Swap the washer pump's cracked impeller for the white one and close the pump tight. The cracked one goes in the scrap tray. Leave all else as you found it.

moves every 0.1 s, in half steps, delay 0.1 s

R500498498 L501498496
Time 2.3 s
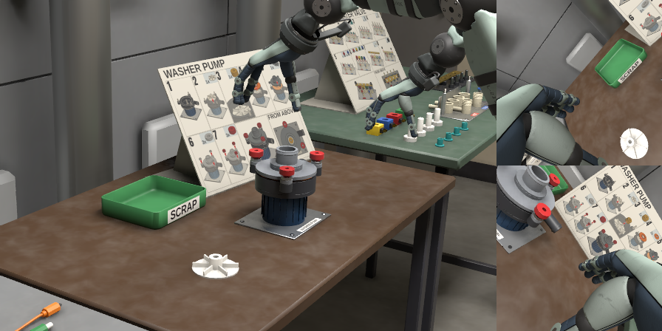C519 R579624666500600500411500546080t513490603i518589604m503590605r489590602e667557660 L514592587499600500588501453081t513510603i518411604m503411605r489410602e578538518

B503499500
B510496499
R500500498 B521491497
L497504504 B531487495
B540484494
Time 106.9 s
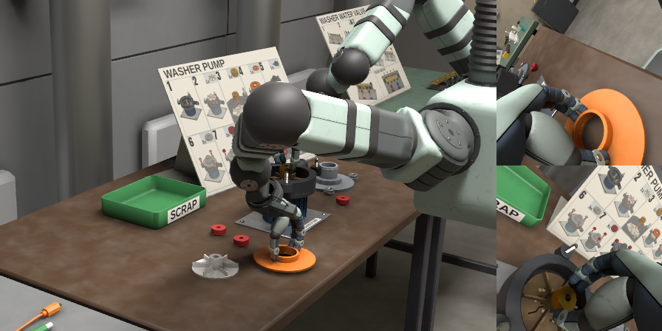C519 R524639644500600500448500586028t513518604i520559605m505559605r492534555e580548648 L523664595500600500441500419049t513492604i520431606m505431605r492464546e516580518

Rt500504500i500495500m500495500 L502496500m500499500
Rt500504500i500495500m500495500 L504486501t500501500i500498500m500498500
R504498501500490500500i500494500m500500499 L502474498t500499500i500502499m500499500r500502509
R504498501500450498500t500506499i500496499m500496498 L490452496500496500500i500504499
R506500503498406498500t501513496i499493497m500492496r500500498 L476432496500490500500i500505500
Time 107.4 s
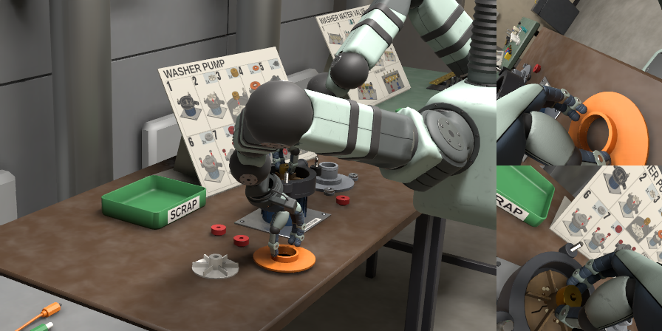C519 R524640644500600500437500577022t513521605i520555606m505557605r492534555e581547652 L522658594500600500442500419049t513492604i520432605m505430605r492466553e518579516

R507498505498384500500t501517495i499492497m499490497 L454422495500480500500i500505500
R507498505498384500500t500518494i499492497m499490497r500500497e556494620 L439424490500470500500i500505500
R507500505498384500500t498516495e559492586 L427428486500462500500t500495500i499501500m500502500
R506498503498384500500i498491497r500500498e549494559 L425430486498456500500t500499500m500500501
R506496503500382500500r500500498 L425430486498456502500t500496500i500501500m500504500
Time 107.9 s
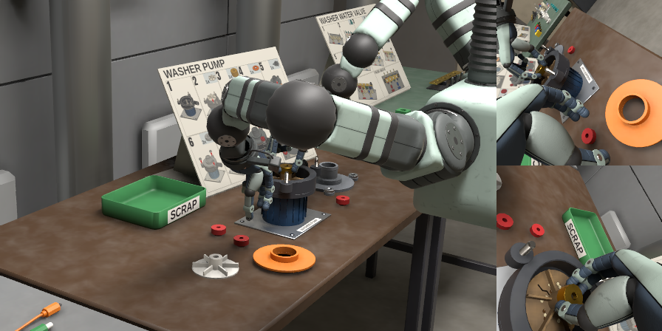C519 R524640645500600500400500494018t516524604i520554605m505555605r492534552e592544674 L508641591500600501464501407044t513490604i520437605m505431605r492466555e523577509

R505496505498380500500t497515495r500500498 L425430486500458502500t499495500m500505500e507496495
R503498505498376500500 L437440490500464500500e500498502
R503498505498374500500r500500498 L453454492500474500500t500495500m500505500e497494508
R501498504500376500500 L475474494498486502500t500498500m500501500
R502498502500376500500 L492490497t501490498i499505499m500504499r500500498
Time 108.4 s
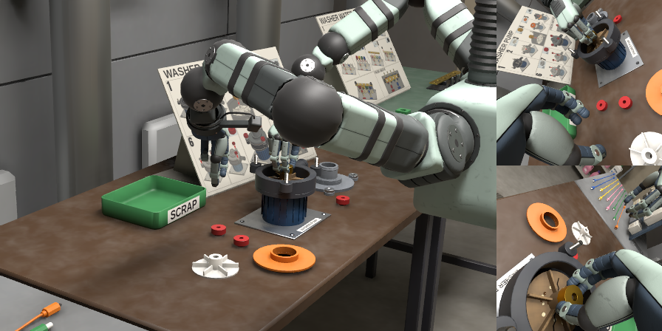C519 R524640645500600500459500409018t514524604i520554605m504556605r492534550e592552686 L491626588500600501494501400034t513484604i520438605m505436605r492466555e525576508

R502498502500376500500t497515495r500501498 Lt500499500i500501500m500502500r500500501
R500498500498376500500 Lt500496500i500501500r499500500
R500498500500376498500 L504498501t500503501i500498501r500500501
R500498498500378498500t497514496i499493498m500492497r500501499
R501498496500414500500t499506499i500497500m500497499r500500501 Lt500502500
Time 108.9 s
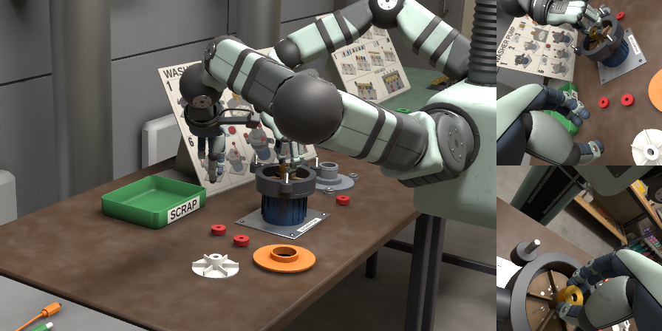C519 R524640645500600500572500430018t514523604i520553605m504555605r492535547e571564670 L491625588500600500495500400030t513481604i520439605m505439605r492466555e525575508

R501498496500464500500t500501500i500501500m500501500
Rt499500500r500499501
Rt498500499i500501499m500502500
Rt498500500i500501500
Rt499499500i500502500m500503500
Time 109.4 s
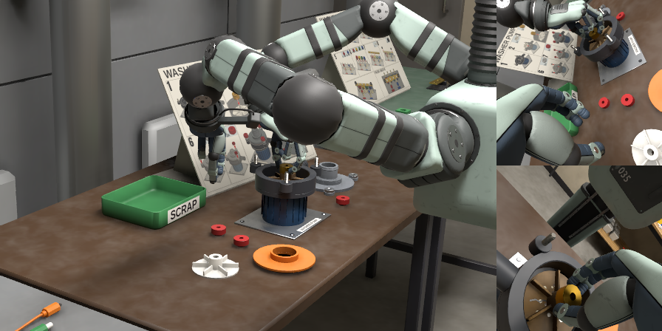C519 R524640645500600500582500442023t515520604i520556605m504557605r492534548e569566667 L491625588500600500495500400031t513482604i520439605m505439605r492466555e525575508

Rt498496500i499506500m500505500r500500501
Rt498495500i499507500r500500504
Rt497495499i500505500r500499505
R504500503500518500500t499499500m501502500r500499505
R503498505502564500500i501500500r500500504
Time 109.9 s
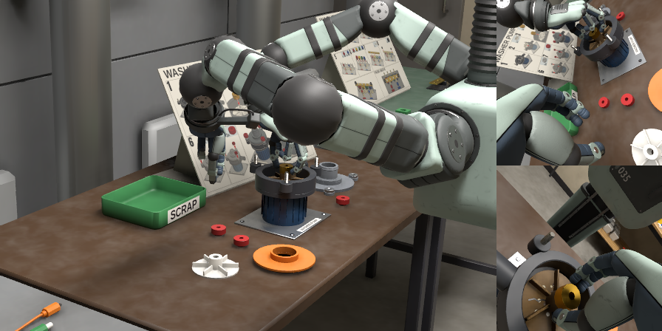C519 R524640644500600500579500439034t513515604i520563605m505562605r492533553e569565668 L491625588500600500495500400031t513482604i520439605m505439605r492466555e525575508

R503496507502604502500
R505496507500618502500
R506496503500620502500
R504496501500622502500
R504498499500622502500
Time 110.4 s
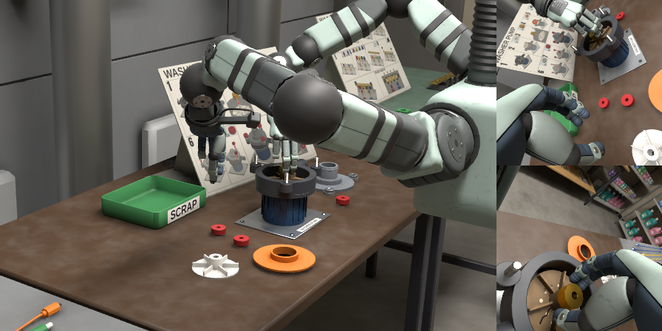C519 R524639646500600501499501400034t513516604i520562605m505563605r492534555e582558681 L491625588500600500495500400031t513482604i520439605m505439605r492466555e525575508

R502500500500620502500e559468522
R502498500500622502500
R502498502502622502500
R502498500502622502500e506458440 L502498500
R500500498502618502500e481480444
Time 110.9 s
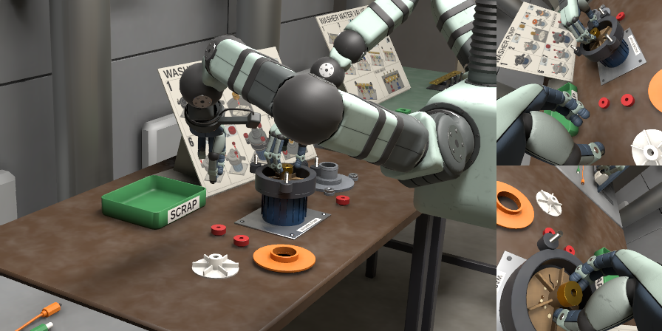C519 R525640646501600500406501467033t513516604i520562605m506563605r492534555e596545679 L491625588500600500495500400031t513482604i520439605m505439605r492466555e525575508

R498500498502616502500e456502448
R498500500502614502500e442506422
R498498500502612502500t500502500i500499500m500498500
R501498496502618502500t500505500i500496500m500495500
R501498494502612502500e444528396
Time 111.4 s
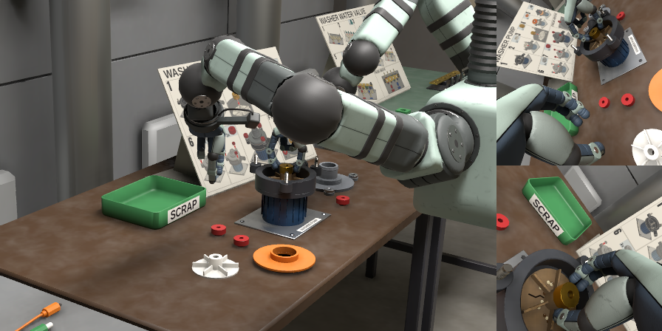C519 R524640645500600500423500564030t513518604i520561605m505561605r492534555e584545657 L491625588500600500495500400031t513482604i520439605m505439605r492466555e525575508

R503500496502574502500t500505500i500496500m500495500
R502502498500520500500t500504500i500496500m500495500
R503502505498456498500t500504500i500496500m500499500
R505500505498406498500t500499500i500496500e536482589
R506498503498384500500t500501499i499500500m500499499
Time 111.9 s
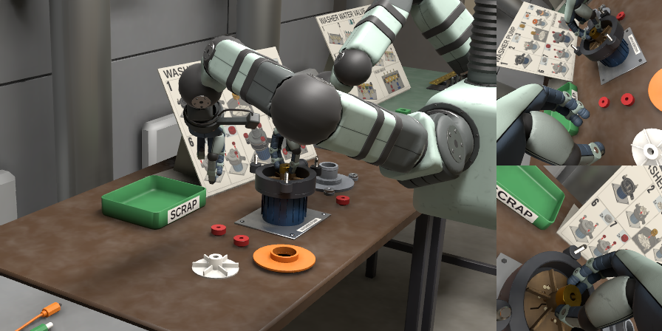C519 R524640645501600500423500563023t514521605i521556605m505557606r492534555e583546658 L491625588500600500495500400031t513482604i520439605m505439605r492466555e525575508

R506500503498382500500t499507499i499498500m500496499e556496618
R504500501498382500500t500513497i499495499m500493498r500500498e561492585
R504498499498382500500t501515496i499492498m499493498e550500565
R505496497498380500500t501513496i499491497r500500497
R505496497498376500500i499489497m500493497
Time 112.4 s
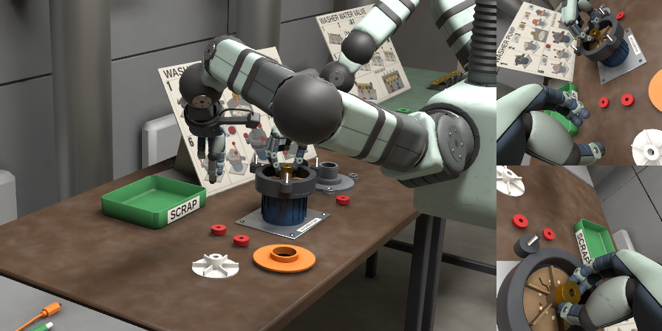C519 R524640646501600501407501464019t512525604i520558606m505555605r492534553e596546681 L491625588500600500495500400031t513482604i520439605m505439605r492466555e525575508

R504496499498376500500r500500498
R505496497498374500500r500500498
R507496497498374500500m500492497r500500498
R508496499498374500500
R508496499498374500500t504513497i499491498r500500498
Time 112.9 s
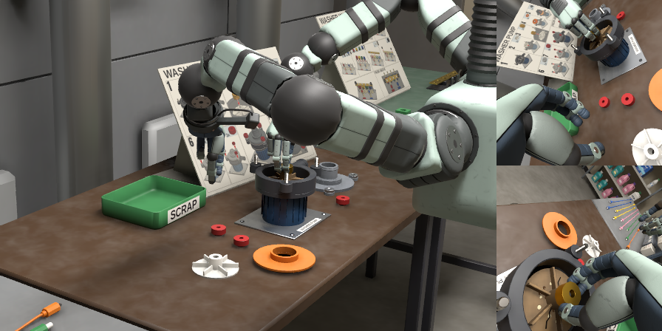C519 R523640646499600500491500400019t511524604i520557605m505555605r492534550e586556684 L491626588500600500495500400031t513482604i520439605m505439605r492466555e526575508

R508498499500374498500
R508498501500376498500
R506498501500380498500t504512497i499493498m500494498r500501499
R506498503500416498500t502505499i499497499m500498499r500501500
Rt499500500i500501500m500501500r500500501
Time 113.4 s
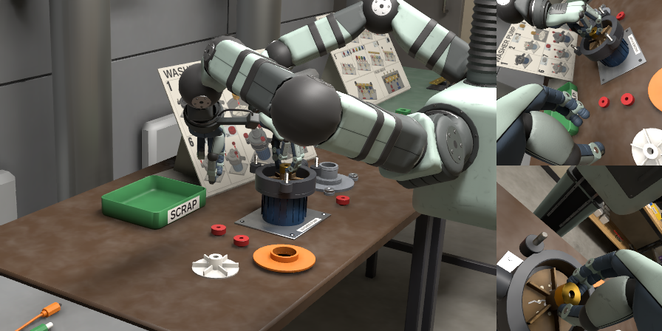C519 R524640644500600500580500439019t512523605i520557606m505554605r492535549e570565667 L491625588500600500495500400031t513482604i520439605m505439605r492466555e525575508

R507498505500532500500t499500500
R507498507500586500500t500500499i500501500m500501500
R507498505500616500500t501500500i500502500m500501500
R506498503500622500500t501499500i500503500m500502500
R502496500502624502500t501494500i500505500m500505500r500500501e574466567
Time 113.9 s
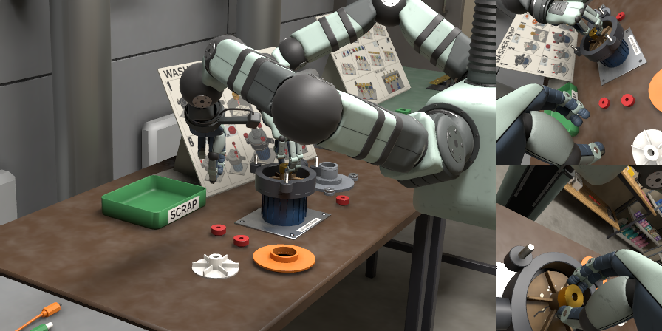C519 R525640646500600500522500402025t511521605i520559606m505559606r492534550e580559680 L491625589500600500495500400031t513482604i520439605m505439605r492466555e525575508

R502498500502624502500t501495500m500505499r500500503
R504498503500624502500i500502500r500500504
R504498501500622502500t501499500m500501500r500500504
R502498500500622502500
R502498500502622502500r500500502
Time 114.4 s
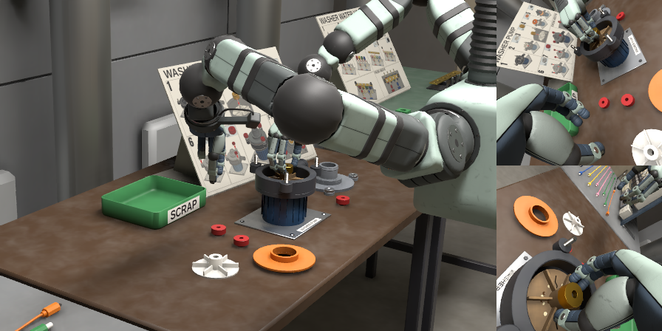C519 R525639646501600500422500438033t512517605i520562606m505563605r492534554e596550686 L491625588500600500495500400031t513482604i520439605m505439605r492466555e525575508

R500498500502616502500m500499500e491466440
R500500500502612502500e468488446
R500500500500608502500e453494428
R500498500500608502500
R498496498502612502500t501503500i500496500m500497500
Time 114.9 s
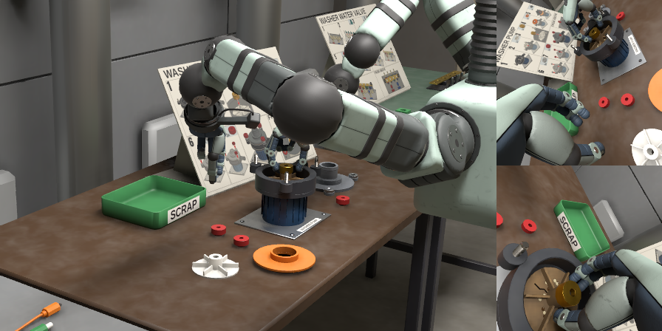C519 R525640646500600499406501533033t512517605i520562606m505562605r492534555e589544667 L491625588500600500495500400031t513482604i520439605m505439605r492466555e525575508

R501498496502618502500t501505500i500494500m500495500
R501500494502604502500i500494500m500495500e447536414
R503502496502560500500t500505500i500494500m500495500e459534465
R502502502500500498500t500499500i500494500m500495500
R503500505498438498500t500502499i499498499m500499499
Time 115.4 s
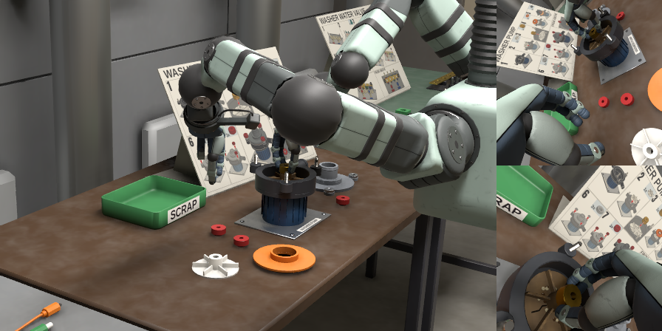C519 R524640644500600500444500583022t513521605i520555606m505556605r492534555e580548651 L491625588500600500495500400031t513482604i520439605m505439605r492466555e525575508

R508498503498398498500t500508498i499497499m500498499r500500499e540484602
R508498503498384500500t500516496i499496498m500497498r500500497e550496628
R504500503498382500500i499492498m500495498e559496611
R504500501498384500500i499490497m500494498e560490570
R504498499498382500500r500500498e544498556
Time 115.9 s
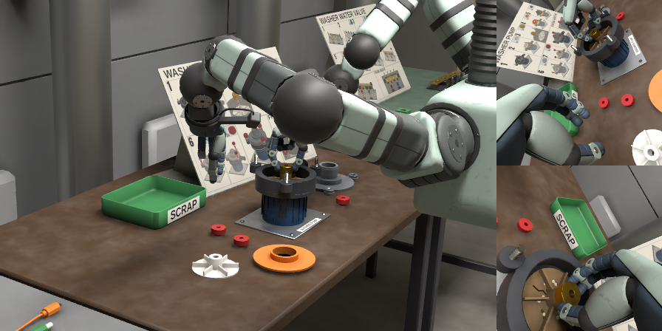C519 R524640646500600500400500499019t513524604i520557606m505555604r492534553e593545675 L491625588500600500495500400031t513482604i520439605m505439605r492466555e525575508

R504498499498380500500i498489497r500500498
R504498501498390500500t501508498i499492498m500496498
R506498501498428500500t501502500i500498500m500499500r500500501
Rt501500500i500501500m500501500
Rt501499500
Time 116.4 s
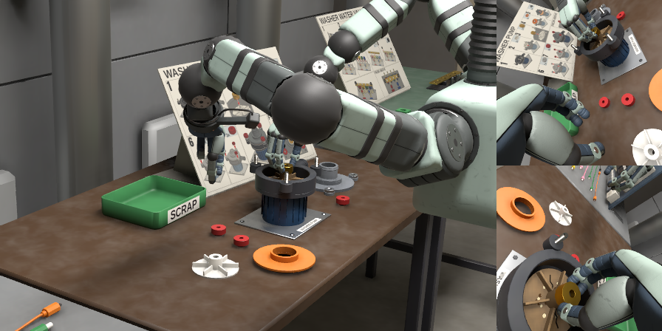C519 R524639646499600500427500432021t512523604i521558606m505556605r492534552e595549686 L491625588500600500495500400031t513482604i520439605m505439605r492466555e525575508

Ri500501500
Rt500499500m500500499
Rt500496500i500503500m500502500
Ri500504499m500504499
hold
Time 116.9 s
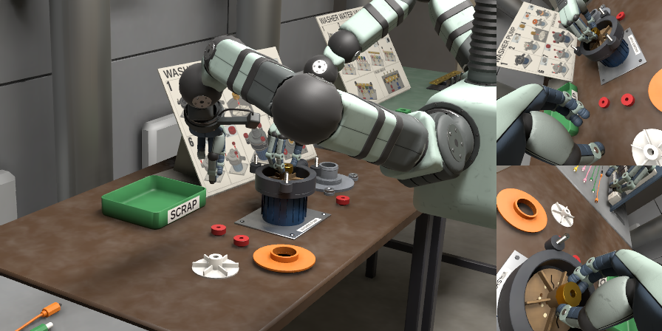C519 R524639646500600500427500432028t513520604i521561606m505560605r492534552e595549686 L491625588500600500495500400031t513482604i520439605m505439605r492466555e525575508

Ri500502500
R502498500500514500500
R500500498500558500500t500499500m500500501r500500501
R501500496500600500500t500498500i500499500r500500502
R503500496502616500500m500500501r500500502e482478438
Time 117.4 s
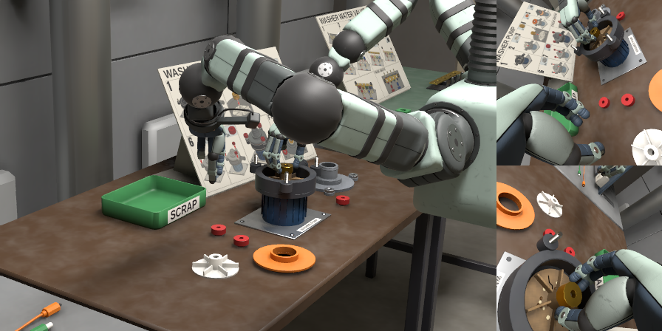C519 R524640645501600500407501464032t513518604i521563606m505562605r492534553e596545680 L491625589500600500495500400031t513482604i520439605m505439605r492466555e525575508

R502498498502616502500r500500502e459502451
R500498502502614502500e445506428
R500498502502614502500t500500501i499497500m500499500
R500498500504616503500t500504501i499493500m500495500
R503496496504614503500
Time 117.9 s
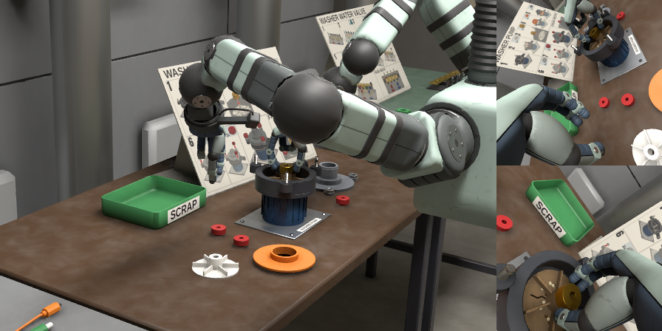C519 R524640645500600499422500562030t513518605i520560606m505561605r492534555e584545657 L491625588500600500495500400031t513482604i520439605m505439605r492466555e525575508

R505498497502578502500t500505500i500493500m500495500
R504500501500528500500t500506500i500493500m500495500e485514481
R505500505498462498500i500498500m500499500
R505500505498410498500t500504499i500497499m500498499
R506500503500388500500t500510497i499495498m500497498r500500499
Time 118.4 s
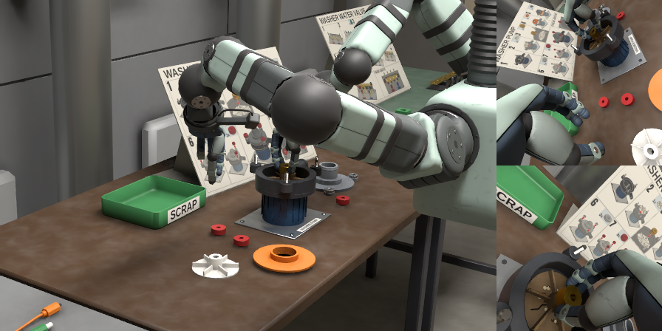C519 R524640645501600500424501565022t513521605i520556606m505557605r492534555e584545657 L491625588500600500495500400031t513482604i520439605m505439605r492466555e525575508

R504500501500386500500t501515495i499491497m500494498r500500497
R504500501498388498500i498490497e551500599
R504500499498384498500t500514496i498488497m500494498e549500575
R504498499498382500500r500500498
R504498499498378500500t501514496r500500498
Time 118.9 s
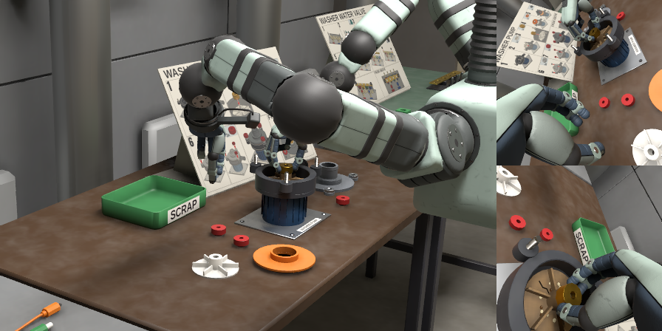C519 R524639645501600501405501468020t512523604i520556606m505556605r492534552e595546681 L491625588500600500495500400031t513482604i520439605m505439605r492466555e525575508

R504498501496376499500r500500498
R504498501498376500500
R502498500500376500500t503514496r500500498
R502498500500376500500
R504498501498376500500
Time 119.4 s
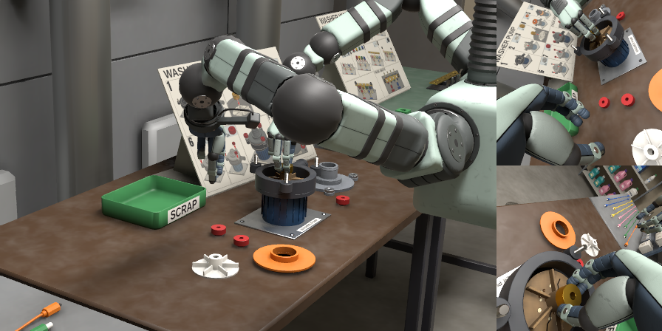C519 R524639645500600500488500401020t512523604i520556606m505555605r492534549e586557685 L491625588500600500495500400031t513482604i520439605m505439605r492466555e525575508

R504498501498378500500r500501498
R504498501500378500500
R504498501500380500500t502514496i499490497
R504498501500408498500t501507499i499495499m500498500r500500501
R504498501502456498500t499500500i499500500m499500500r500499501
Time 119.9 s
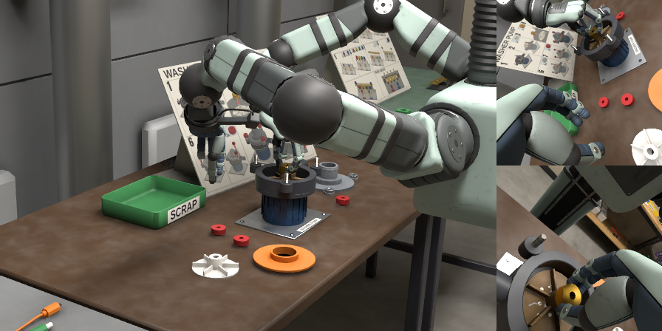C519 R524639645500600499579500439020t513523605i520556606m505555605r492535547e570565668 L491625588500600500495500400031t513482604i520439605m505439605r492466555e525575508

R504498503502522500500t499499500i500501500m500501500
R504498503500580502500
R506498503500612502500t500499500i500501500m501501500
R506498503500620500500t501499500i500502500m500502500
R504498499500622500500t501495500i500505500m500506500r500500501
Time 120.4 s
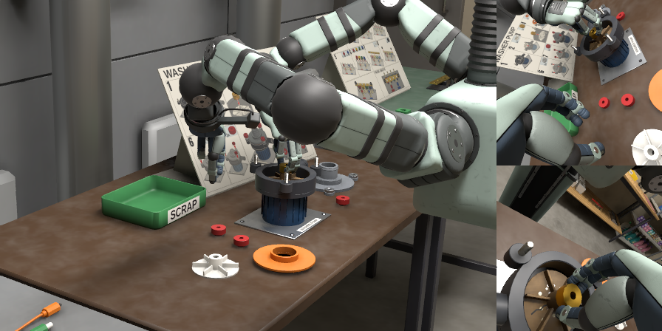C519 R524639645500600500536500407024t512521605i520558606m506558605r492534548e576561676 L491625588500600500495500400031t513482604i520439605m505439605r492466555e525575508

R502498498500622500500i500505499m500506499r500500504e572470556
R504498499500622502500t500497500m500505500r500499505
R504500501502622502500i500501499m500501500r500500505
R502500500502622502500
R502498500502622502500m500498500r500500502
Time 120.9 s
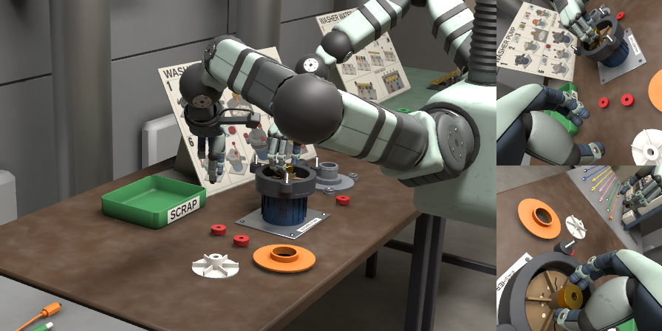C519 R524639645501600500425501434033t513517605i520562605m505563605r492534554e595550686 L491625588500600500495500400031t513482604i520439605m505439605r492466555e525575508

R502498500500618502500e499466445
R500498500500610502500r500500501e473488451
R500498500502608502500e456496434
R500498502502608502500
R500498500502612502500t500503500i500498500m500498500
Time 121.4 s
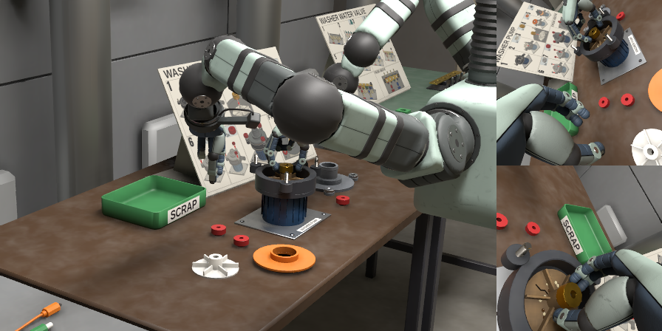C519 R524639645500600500405500530033t513517605i520562605m505562605r492534555e589545669 L491625588500600500495500400031t513482604i520439605m505439605r492466555e525575508

R501498496502616502500t500506500i500496500m500495500
R503498496502610502500i500496500e445530402
R502500498500570500500t500505500i500496500m500495500
R502502500500526500500t500500499i500496500m500495500
Rt500499500i500496500m500501500
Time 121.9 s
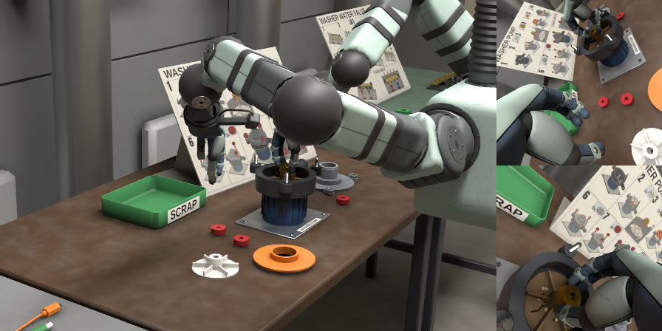C519 R524639644500600500448500586023t513521605i520557605m505557605r492534555e580548649 L491625588500600500495500400031t513482604i520439605m505439605r492466555e525575508

R504500501500500500500i500496500m500501500
Ri500495500m500502500
Rt500505499i499499499m500497499
R504500499t500509498i499497499m500494499r500500498
R504500499t500507498i499498499m500495499
